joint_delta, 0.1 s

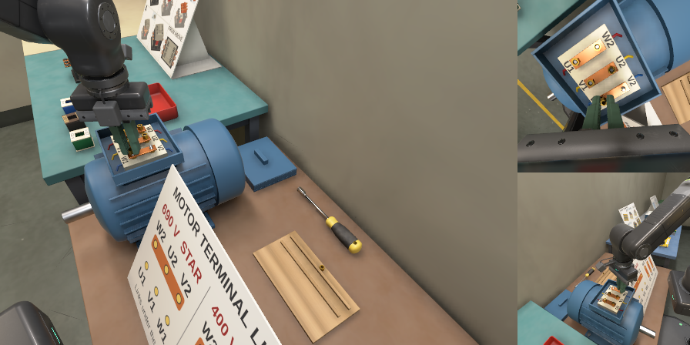R joints -38 28 100 0 53 170, 426 202 259, 0 0 -100, 74 -67 0, 9. Torso joints 496. Base. Camera 270 -278 629, 52 49 -70, 69 -72 1

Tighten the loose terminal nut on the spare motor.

R500499501502498498512 B500500500
